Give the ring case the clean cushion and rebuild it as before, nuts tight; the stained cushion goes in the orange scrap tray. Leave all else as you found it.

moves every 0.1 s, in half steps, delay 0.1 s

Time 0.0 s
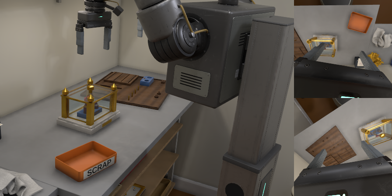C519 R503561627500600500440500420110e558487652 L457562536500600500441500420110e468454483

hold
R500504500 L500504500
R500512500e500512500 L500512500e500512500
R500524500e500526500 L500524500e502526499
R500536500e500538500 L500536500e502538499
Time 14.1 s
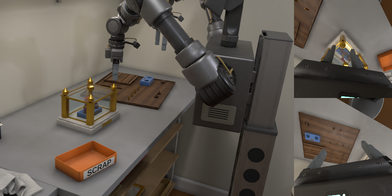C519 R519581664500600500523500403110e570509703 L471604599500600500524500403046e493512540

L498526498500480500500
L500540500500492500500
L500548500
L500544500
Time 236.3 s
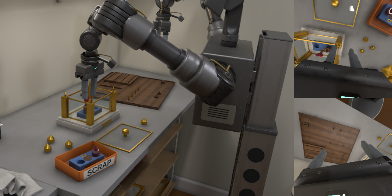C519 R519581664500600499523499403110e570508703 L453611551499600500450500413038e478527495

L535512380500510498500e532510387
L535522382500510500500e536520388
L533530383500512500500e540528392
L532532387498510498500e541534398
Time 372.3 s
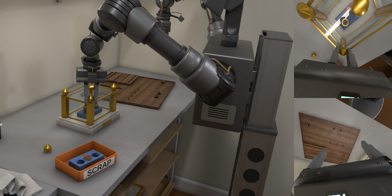C519 R519581664500600500523500403110e570509703 L452617560500600500597500523023e479523508

L500500500500514500500
L500500500500518500500
L500500500500520500500e497504496
L500500500500520500500
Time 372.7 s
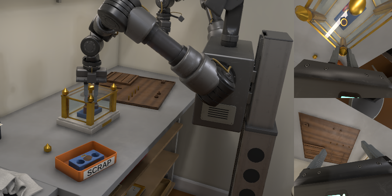C519 R519581664500600500523500403110e570509703 L452617560500600500599500516023e479522508

L500500500500520500500e495508495
hold
hold
L500500500500504500500
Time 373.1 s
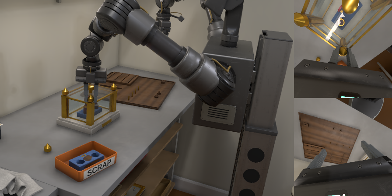C519 R519581664500600500523500403110e570509703 L452617560500600500600500505023e478524507

hold
L500500500500504500523
hold
L500500500500502500500
hold
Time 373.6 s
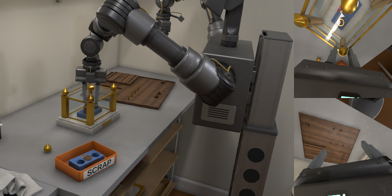C519 R519581664500600500523500403110e570509703 L452617560500600500600500503040e478524507

L500496500
L500474500
L500452498500498500500
L496450488500486500500
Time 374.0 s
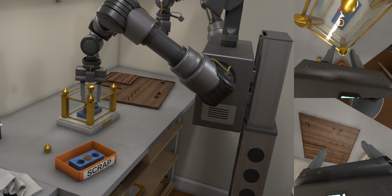C519 R519581664500600500523500403110e570509703 L452615560500600500600500503046e479523507

L489462479500470500500
L482482470500456500500
L477494465500446500500
L474500459500438500500
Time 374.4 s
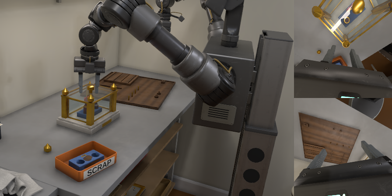C519 R519581664500600500523500403110e570509703 L450606556500600500596500528046e481520502

L472500455500430500500
L469506450500424500500
L467514446500418500500
L467530446500418500500e488528469
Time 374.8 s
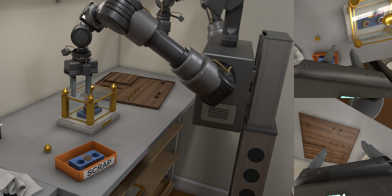C519 R519581664500600500523500403110e570509703 L444607547500600500573500568046e480523497

L467544448500420500500e486534472
L469552452500422500500
L469554452500424500500
L469556450498424500500
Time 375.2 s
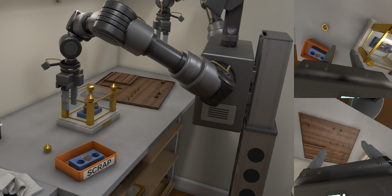C519 R519581664500600500523500403110e570509703 L437615536500600501521499598046e477531490

L469556450498424500500
L469556452500424502500
L470554454500426502500
L474548457500434500500
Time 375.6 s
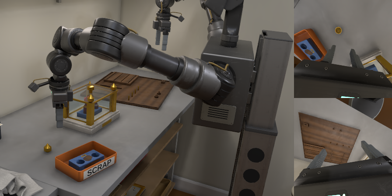C519 R519581664500600500523500403110e570509703 L430628525500600500464500593046e473542484

L479542462500442500500e494530487
L484530474500458500500
L490520483500474500500
L495510493500486502500
